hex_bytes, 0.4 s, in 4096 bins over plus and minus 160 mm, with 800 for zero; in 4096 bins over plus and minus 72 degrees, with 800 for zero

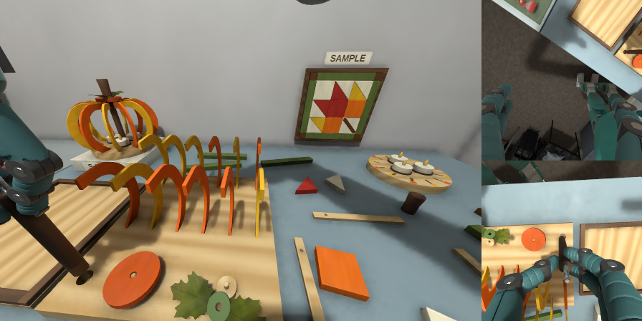R -201 102 111, 0 100 0, -100 0 8, 4, tips 0 -10 144, 12 10 146, -12 11 146. L -417 -81 -76, 0 100 0, 90 0 43, 126, tips 0 75 145, 12 -74 147, -12 -74 147. Base. Head -25 29. Camera 235, 0 48 88, 100 0 0

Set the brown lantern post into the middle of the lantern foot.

7F75CE5737FE800745FFF80080A800800800800800800800800800800800800800000800800800800800800800800800800800800800800
